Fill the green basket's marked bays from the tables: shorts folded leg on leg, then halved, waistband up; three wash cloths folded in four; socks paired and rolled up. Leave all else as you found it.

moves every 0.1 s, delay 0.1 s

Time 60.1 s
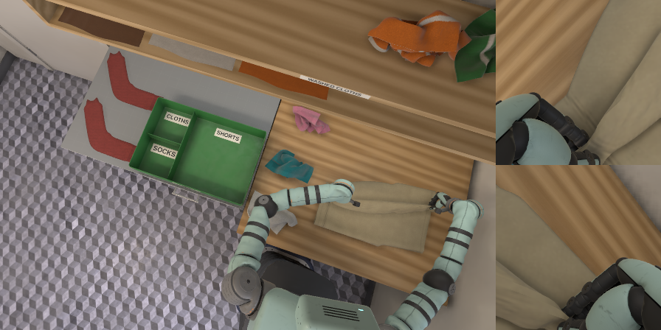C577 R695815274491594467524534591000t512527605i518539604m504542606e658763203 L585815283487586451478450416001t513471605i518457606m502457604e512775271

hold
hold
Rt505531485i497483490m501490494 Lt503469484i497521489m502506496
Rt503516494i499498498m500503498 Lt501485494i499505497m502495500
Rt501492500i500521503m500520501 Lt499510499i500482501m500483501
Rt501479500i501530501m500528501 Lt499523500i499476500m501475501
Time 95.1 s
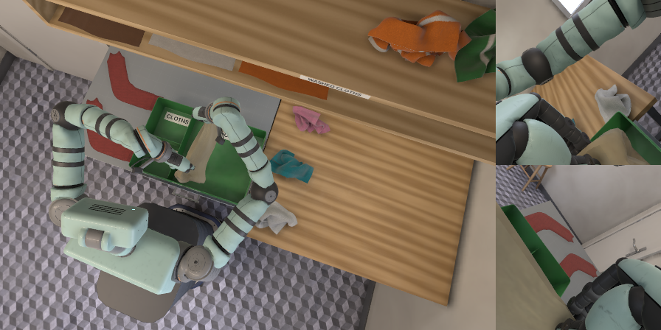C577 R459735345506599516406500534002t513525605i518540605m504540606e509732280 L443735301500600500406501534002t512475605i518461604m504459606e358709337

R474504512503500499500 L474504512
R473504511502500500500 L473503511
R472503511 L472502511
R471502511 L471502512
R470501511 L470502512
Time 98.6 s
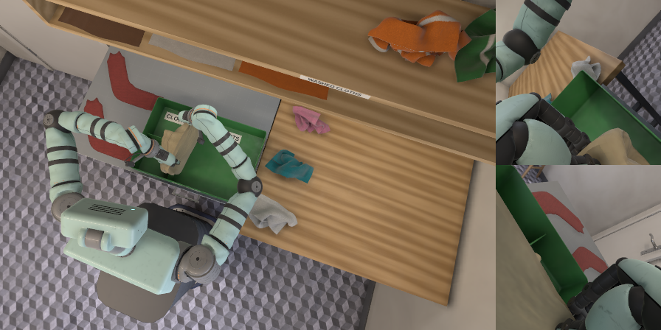C577 R440769356507598520406500534002t513525605i518540605m504540606e497754287 L424769312500600500406500534002t512475605i518461604m504459606e333734341

hold
R502499499 L501499499
R503499499 L502499499
hold
hold
R500498499
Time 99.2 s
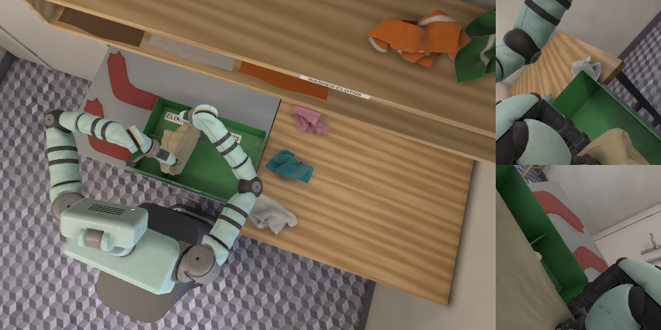C577 R440769356507598520406500534002t513525605i518540605m504540606e497755287 L424769313500600500406500534002t512475605i518461604m504459606e334735341

hold
R502500498 L502500497
R507504496 L507504496
R512507495 L511507495
R513508495 L513508494
R513509494 L513509494
R513509494 L513510494
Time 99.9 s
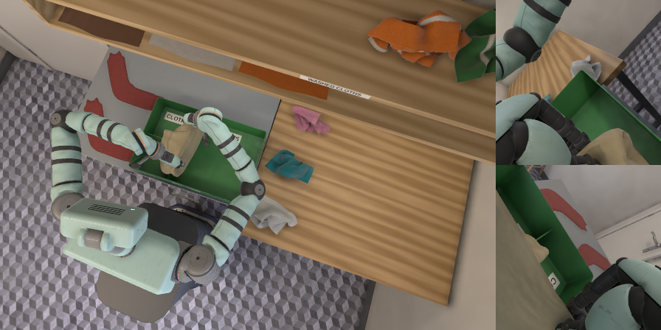C577 R444773355507598520406500534002t513525605i518540605m504540606e500757284 L429772311500600500406500534002t512475605i518461604m504459606e338737342

R514509494 L513510493
R514510494 L514510494
R514511494 L514511494
R514511494 L514512493
R514511494 L514512494
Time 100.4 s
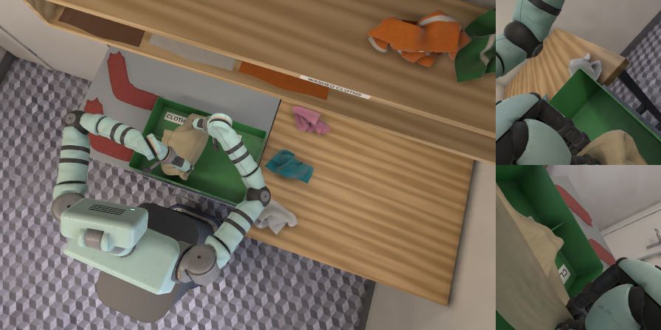C577 R452779352507598520406500534002t513525605i518540605m504540606e505762279 L436779308500600500406500534002t512475605i518461604m504459606e347741343

R514512494 L514512494
R514512494 L513512493
R514512494 L513512493
R514512494 L513512494
R513512494 L513512494
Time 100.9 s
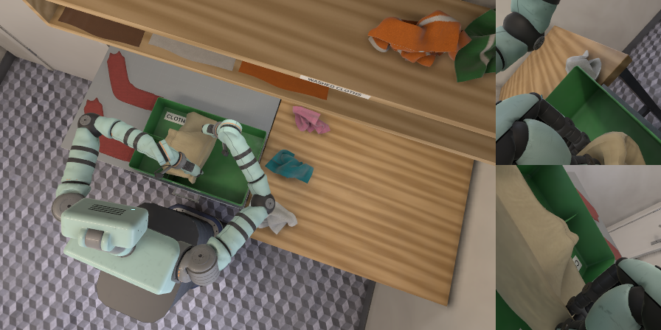C577 R460786349507598520406500534002t513525605i518540605m504540606e510767273 L444786306500600500406500534002t512475605i518461604m504459606e356747343

R513512494 L513512494
R512513495 L512513494
R512512495 L512513495
R512512495 L511512495
R511512495 L510511495
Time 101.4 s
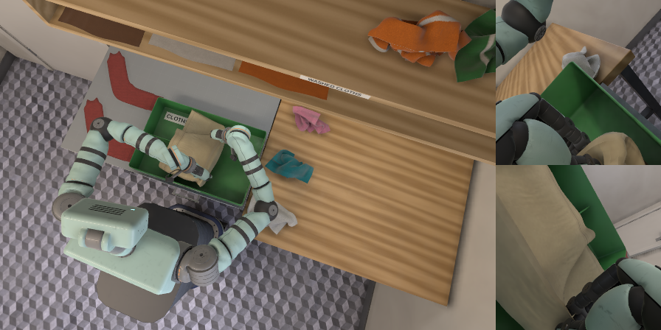C577 R468795346507598520406500534002t513525605i518540605m504540606e512772267 L452795303500600500406500534002t512475605i518461604m504459606e364753341

R510511496e499510494 L510511495
R509511496 L509511496
R508510496 L508510496
R506507497 L506507496
hold
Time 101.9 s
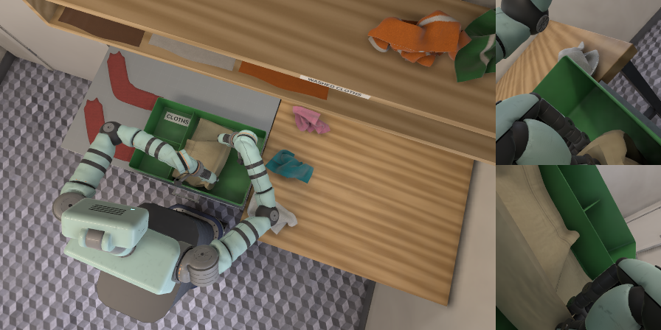C577 R474802344507598520406500534002t513525605i518540605m504540606e513776262 L458802301500600500406500534002t512475605i518461604m504459606e369758339

hold
hold
hold
hold
L498499500
hold
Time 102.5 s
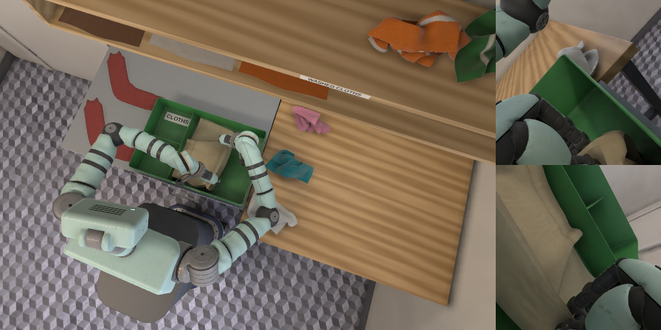C577 R475803344507598520406500534002t513525605i518540605m504540606e513776262 L459803300500600500406500534002t512475605i518461604m504459606e370758338

hold
hold
R503501498499500501500 L503501497502500504500
R507504497497500502500 L507504496503500507500
R509506496497500503500 L510506495503500508500
R509506496497500503500 L510507495504500509500
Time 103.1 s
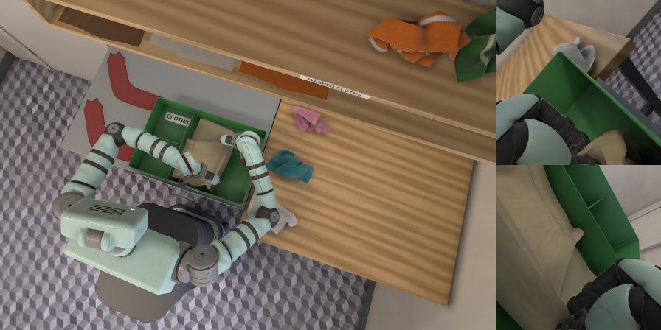C577 R476804343506598518406499534002t513525605i518540605m504540606e514777262 L459804300496600502406496534002t512475605i518461604m504459606e374757337

R509506496496500503500 L510507495504500510500
R509507496496500503500 L510508494504500510500
R510507496496500503500 L510508494504500510500
R509506496496500503500 L510507495503500510500
R508505496496500503500 L509506495503500509500
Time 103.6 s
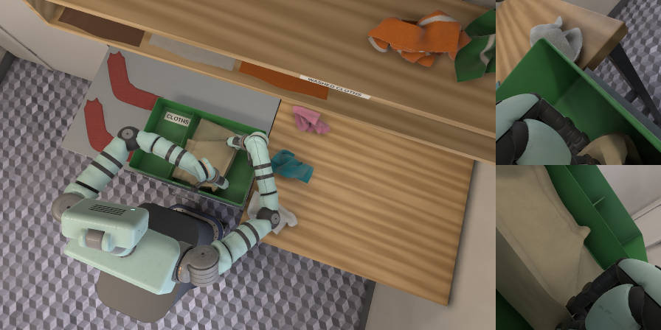C577 R482809341499599510406495534002t513525605i518540605m504540606e514777260 L466809298475596509409474533002t512475605i518461604m504459606e389752331

R507505497497500503500 L508505496503500507500t505464483
R504502498 L504502498502500504500
L500500499
hold
hold
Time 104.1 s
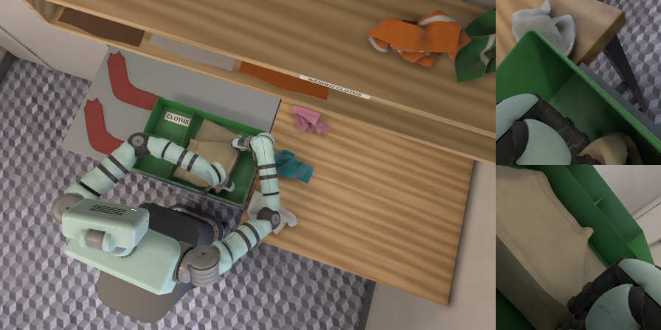C577 R485812340494600506406493534002t513525605i518540605m504540606e514778260 L469812296464593513413462532002t512475605i518461604m504459606e398751326

hold
hold
Rt503531486i498483491m501491494 Lt504468486i498516491m501509495
Rt501514495i499500499m500506499 Lt502485495i500499499m500495499
Rt500494499i500520501m500522500 L499498499t501506499i501479502m500482500
Rt500485500i500524500m501523500 Lt501515499i500476501m502473501
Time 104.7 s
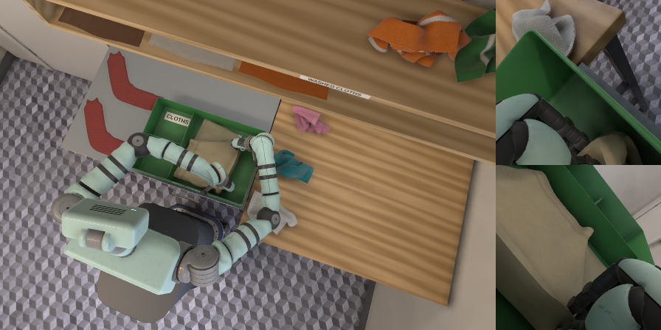C577 R485812340495600506406493534002t513526605i517541605m503540606e514778260 L469812296465593513413463532002t512475605i517461604m502460605e397751326

Rt500480500i500520499m501517499 Lt501518499i499475499m502481499
Rt500488500i500513499m501511499 Lt500512500i499486499m501488499
Rt500496500i500505500m500506500 Lt500504500i500494499m500496499
Rm500503500
Li500501500
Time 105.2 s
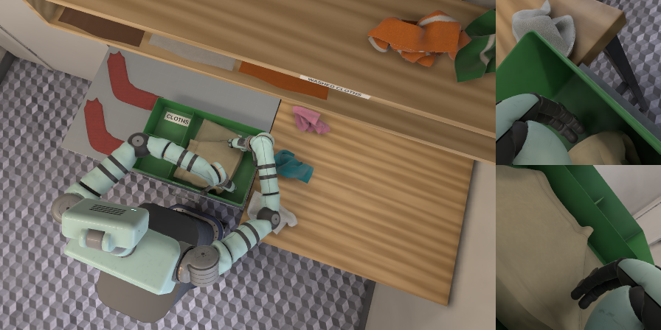C577 R485812340495600506406493534044t513510604i517568605m504567605e514778260 L469812296465593513413463532045t513490604i517432605m504432605e398751326

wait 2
L499498499
hold
R499498499 L500497499
R499497499 L500497499
L500497499
R500496499 L500496499
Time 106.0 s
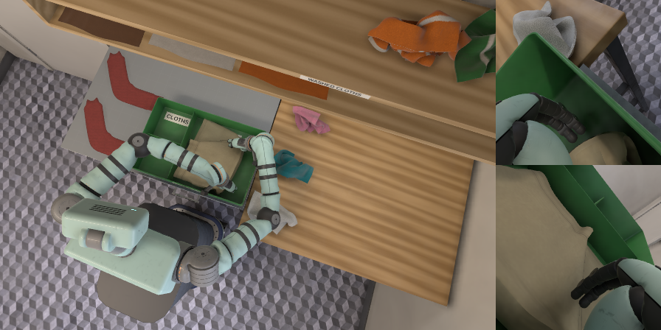C577 R485811340495600506406493534044t513511605i517568605m504568605e514777260 L470812296465593513413462532044t513489604i517433605m503432605e398751325

R500495499 L501495499
R500494499 L502494498
R501492498 L502492498
R501490498 L502490498
R501488498 L502489498
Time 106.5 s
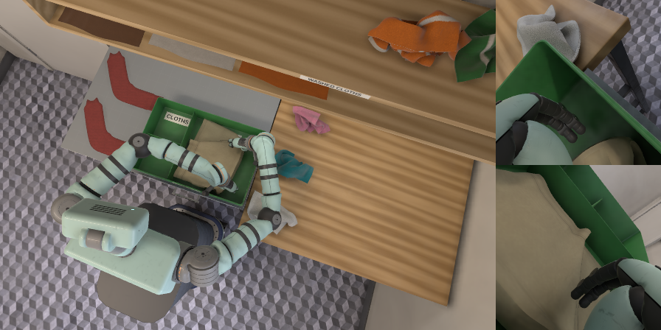C577 R486809339495600506406493534044t513511605i517568605m504568605e515776260 L471809295465593513413462532044t513489604i517433605m503432605e399749325

R501486499 L501487498
R500483499 L501484498
R500480499 L500480499
R500478498 L500477499
R499482499 L499480499
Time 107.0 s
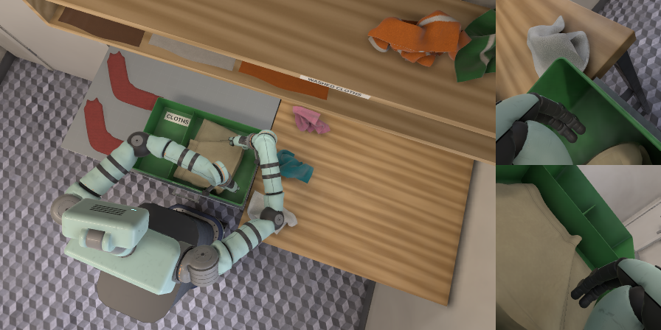C577 R487802339495600506406493534044t513511605i517568605m504568605e517772260 L472802295465593513413463532044t513489604i517433605m503432605e400744324

R499491499499500500500 L499490499
L499497500
hold
hold
hold
hold
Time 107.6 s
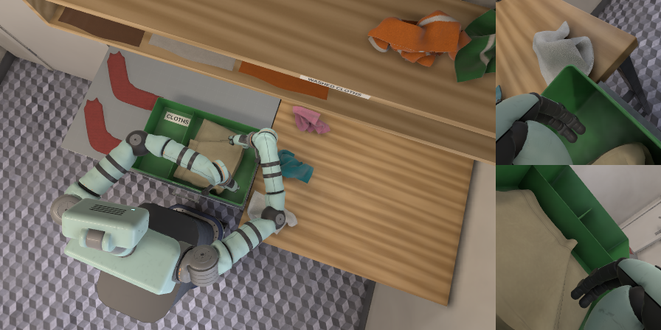C577 R487797339495600505406493534044t513511605i517568605m504568605e518770260 L473797295465593513413463532044t513489604i517433605m503432605e400741325

R498498500
R497498500
hold
R499498499
hold
R498496499t500503500i500497500m500497500 L498496500500499499500t500497500i500503500m500502500
R496484499500505500500t500505500m500499500 L492484504500495497500t500495500i500502500m500501500
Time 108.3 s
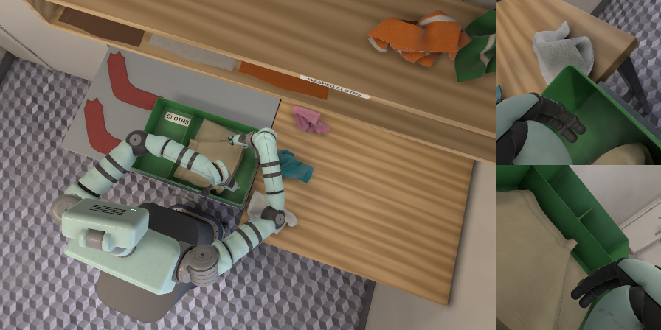C577 R487797339495600505406493534044t513511605i517568605m504568605e518770261 L473797295465593513413463531044t513489604i517433605m503432605e400741325

R494471498499510500500t501515498i500491499m500496499 L486472508499491495500t501486498i500508499m500504499
R491466498498512500500t500503500i500498500m500499500 L483466511498488493500t500498500i500501500m500501500
R490466498498513500500t500498500i500501500m500499500 L481465512498487493500t500490499i500507500m500505500
R490471498499514500500 L479471513499487493500t499505501i500498501m500501501
R490477498499515500500 L479477515499487493500
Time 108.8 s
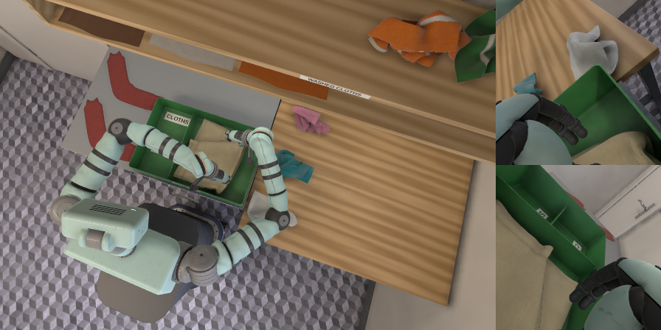C577 R483782338496600504415494553034t513517604i517563605m504565605e522763260 L465782300474597504404474514028t513479604i517440605m503437605e389733332

R488484498499516500500 L477484517500485495500
R487489498499516500500 L475489518501484497500t500503500
R486492498499517500500 L474492518501484498500
R485492498499518500500 L472493519501484498500
R483492498499518500500e499496503 L471492520502484498500
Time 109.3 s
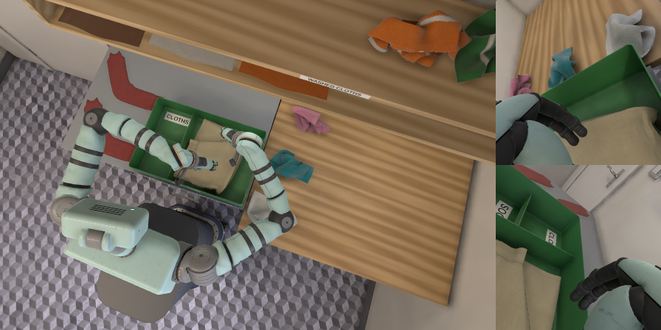C577 R477776338497600503436496577037t513515604i517564605m504565605e524757258 L452776310482598499403482485037t512485604i517436605m503436605e372725339

R482493498500518500500 L470492521502483498500
R482494498500518500500 L469494522502483498500
R481494498499518500500 L467495523502483498500
R480494498499518500500 L467494524502483498500
R479494498499518500500 L466494524502483498500
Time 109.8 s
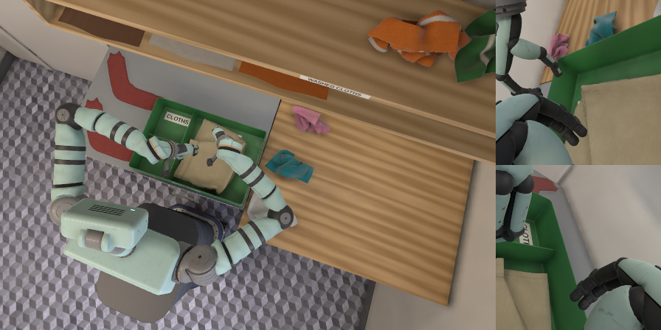C577 R468773337499600503463497593037t513515604i517564605m504565605e523753261 L437773321488599498411488457037t512486604i517436605m503436605e353719341

R479495498499518500500 L465495525502484498500
R479496498499518500500 L465496525501484498500
R478496499499518500500 L465496526502484498500
R478496499500517500500 L465497526502484498500
R478496499500516500500 L465498525502485498500
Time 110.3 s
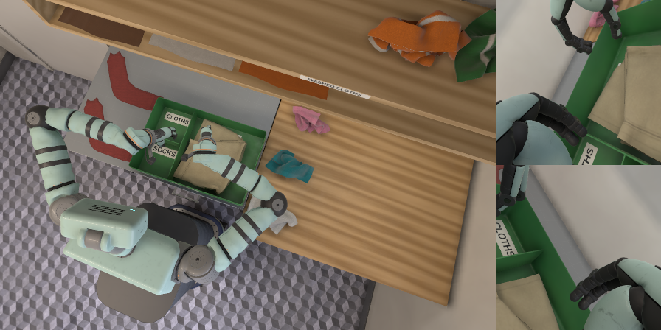C577 R456771337500600501500499600037t513515604i517564605m504565605e517745271 L416771338494600498431494428037t512486604i517436605m503436605e332717338

R478497498499516500500 L465497525502485498500
R478497498499516500500 L466497525501485498500
R479498499500515500500 L466498524501486499500
R480498499500514500500 L467498523502487499500
R482498498500513500500 L471498521502489499500
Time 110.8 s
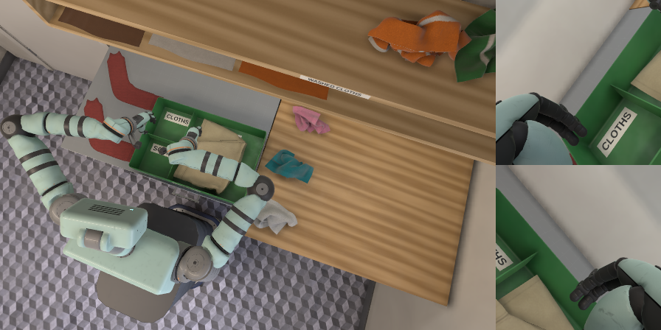C577 R444771337501600500530499595037t513515604i517564605m504565605e506734283 L397770352499600499454498411037t512486604i517436605m503436605e314717330

R489498498 L483498512501493499500
R497498499500502500500e496503503
hold
hold
hold
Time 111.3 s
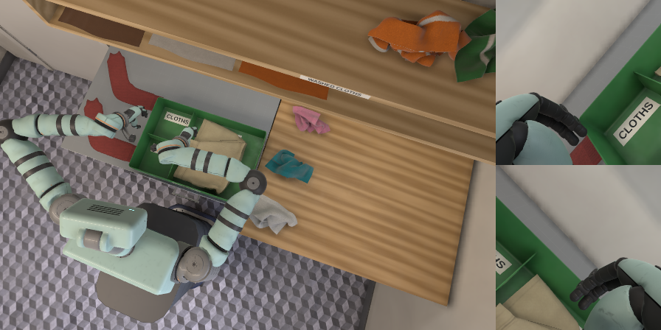C577 R440770337501600500539500592037t513515604i517564605m504565605e500730287 L391770357500600500461500408037t512486604i517436605m503436605e308718326

hold
hold
R500499497500500501500 L501498498
L502498498
hold
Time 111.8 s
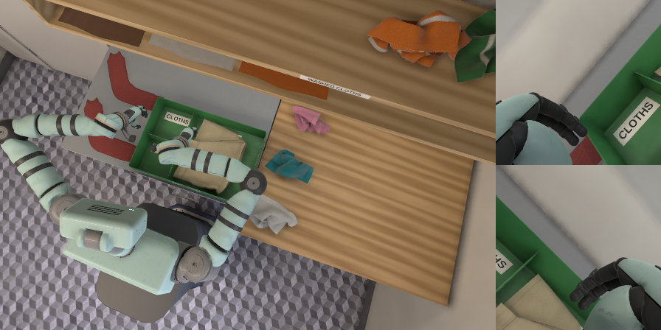C577 R439770336500600500539500592037t513515604i517564605m504565605e500730287 L391770357500600500461500408037t512486604i517436605m503436605e308718326

R501498499
hold
B496498500
B485493500
B472486500
B464481500
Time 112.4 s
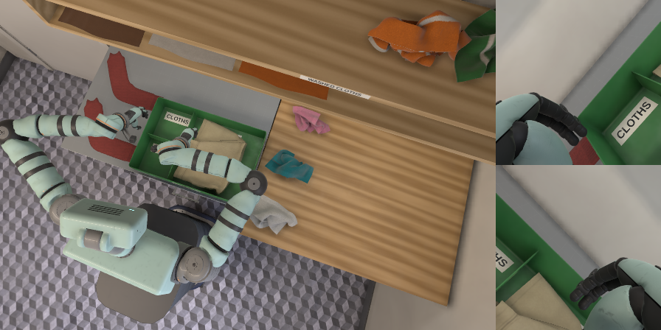C577 R440771335500600499539501592037t513515604i517564605m504565605e500730283 L391771356500600499461499408037t512486604i517436605m503436605e308718323

B463481500
B469485500
B483491500
L499504509 B496495500
B501492500
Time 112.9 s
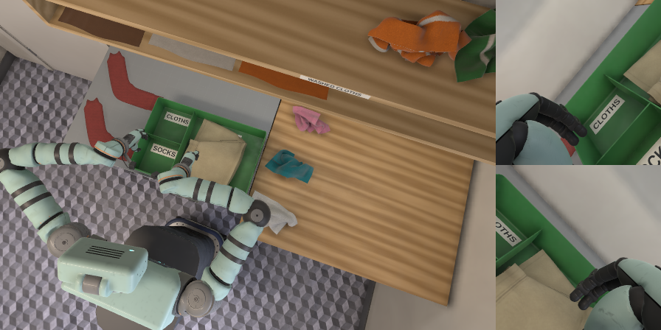C577 R442769312500600501539499592037t513515604i517564605m504565605e502731265 L393769333500600501461501408037t512486604i517436605m503436605e310718305

B501484500
B501476500
B500468500
B499460500
B500453501
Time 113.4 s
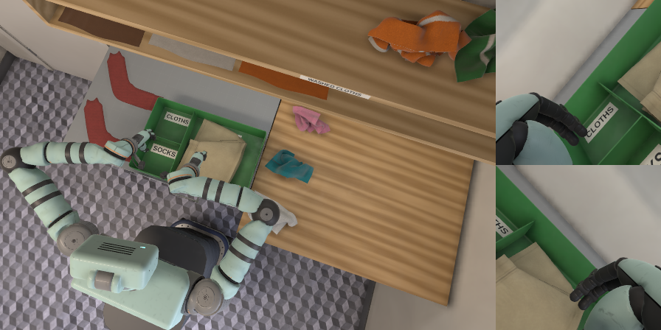C577 R451770311500600500539500592037t513515604i517564605m504565605e512730261 L403770332500600500461500408037t512486604i517436605m503436605e320718302

B500448501
B500443500
B500439500
B500435500
B500433500
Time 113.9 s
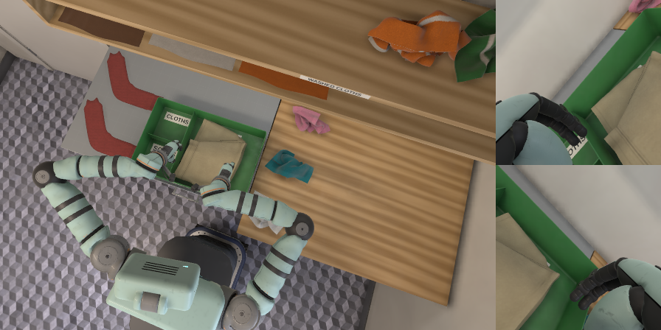C577 R475771302500600500539500592037t513515604i517564605m504565605e540731250 L427771322500600500461500408037t512486604i517436605m503436605e347718290

B500432500
B500431501
B500432501
B500434500
B500436500
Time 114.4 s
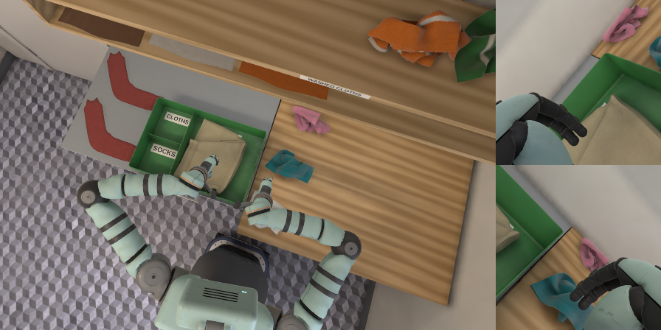C577 R514770286500600500538500592037t513515604i517564605m504565605e575731236 L466770306500600500462500408037t512486604i517436605m503436605e382718275

B500440500
B500445500
B500450500
B500456501
B500463501
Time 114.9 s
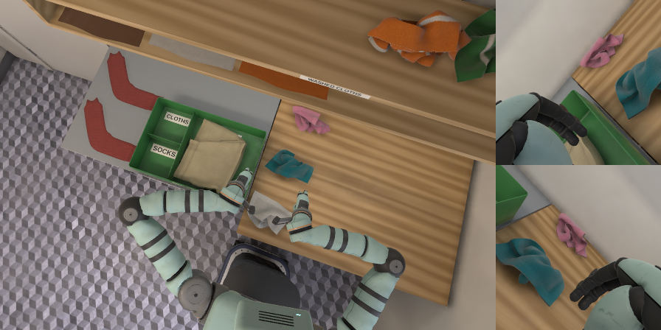C577 R545770273500600500538500592037t513515604i517564605m504565605e605731224 L496770294500600500462500408037t512486604i517436605m503436605e412718263

B500471500
B500478500
B500486500
hold
hold
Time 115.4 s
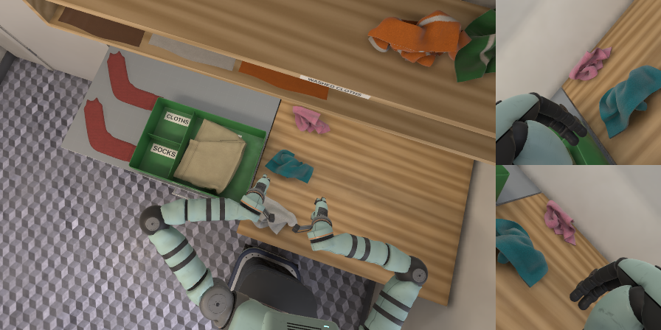C577 R559770268500600500538500592037t513515604i517564605m504565605e619731218 L510770288500600500462500408037t512486604i517436605m503436605e426718258

hold
hold
hold
hold
R502508512500497500500 L506508510500501501500
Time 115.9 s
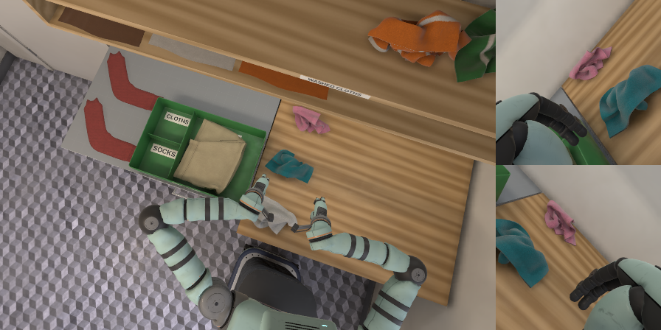C577 R558770268500600500538500592037t513515604i517564605m504565605e619731218 L509770289500600500462500408037t512486604i517436605m503436605e426718258

R502518526500495500500 L510518522501502501500
R503523532500494500500 L512522527501502501500
R503524533501493500500 L512523528501502501500
R503523531501493501500 L511524526501503501500
R503523529501492501500 L511524524502503501500
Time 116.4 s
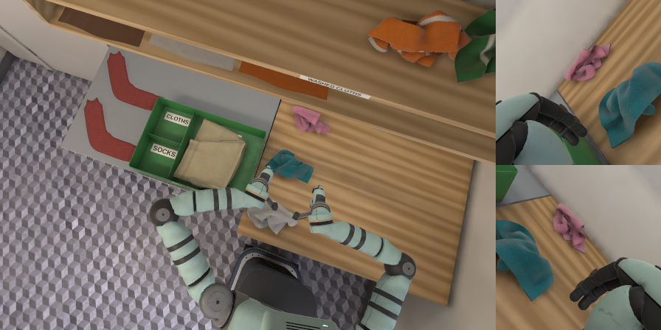C577 R559779280500600499531501595037t513515604i517564605m504565605e616743220 L514779298498600500459499409037t512486604i517436605m503436605e433724263

R502525528502492500500 L511524523502503502500
R502526527502492500500 L511525523501503502500
R502526525501492500500 L510525521501503501500
R501525523501492500500 L509525518502503501500
R501525519501492500500 L507525515502503501500
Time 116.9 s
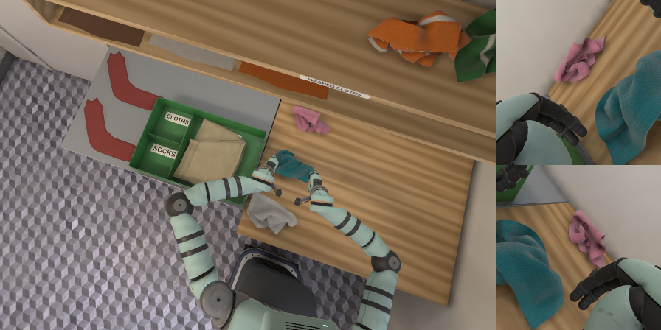C577 R560795298500600499515501599037t513515604i517564605m504565605e610754222 L520795314495600501454499411037t512486604i517436605m503436605e442734269

R500525515501493501500 L506525512502502501500
R500525513 L506525510e515516505
R500525512 L505525509e515515504
R500524509501500500500 L504524508
R500521506 L503520506
